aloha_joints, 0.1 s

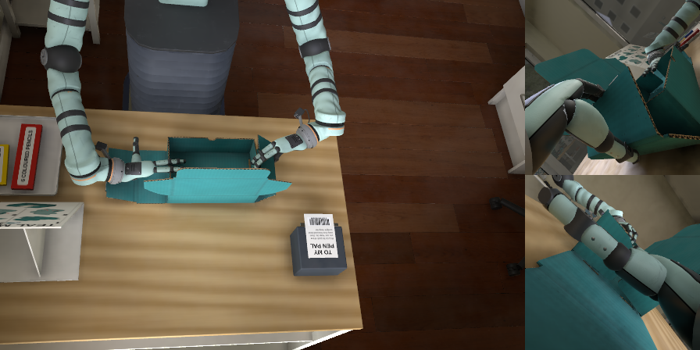R joints 42 20 -18 61 125 -87 -62, 523 -55 -3, -1 56 -83, 1 83 56, 81, tips 104 9 31, 29 125 75, 2 137 74. L joints 18 29 4 96 114 -73 -44, 512 206 80, 32 -55 -77, -39 67 -63, 73, tips 10 4 104, 19 -80 105, 3 -82 105. Torso joints 208. Base. Camera 1066 -65 1221, -40 21 -89, 7 98 19
[0.320, 0.505, 0.078, 1.684, 1.986, -1.273, -0.760, 0.90, 0.010, 0.004, 0.104, 0.019, -0.080, 0.105, 0.003, -0.082, 0.105, 0.728, 0.342, -0.307, 1.061, 2.175, -1.521, -1.082, 1.00, 0.104, 0.009, 0.031, 0.029, 0.125, 0.075, 0.002, 0.137, 0.074, 0.208, 0.000, 0.000, 0.000]

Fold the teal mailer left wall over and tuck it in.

[0.330, 0.518, 0.046, 1.724, 1.927, -1.253, -0.690, 0.68, 0.016, -0.028, 0.105, 0.017, -0.060, 0.106, 0.003, -0.072, 0.105, 0.725, 0.341, -0.310, 1.063, 2.165, -1.518, -1.087, 1.00, 0.104, 0.009, 0.031, 0.017, 0.120, 0.082, 0.014, 0.126, 0.087, 0.208, 0.000, 0.000, 0.000]
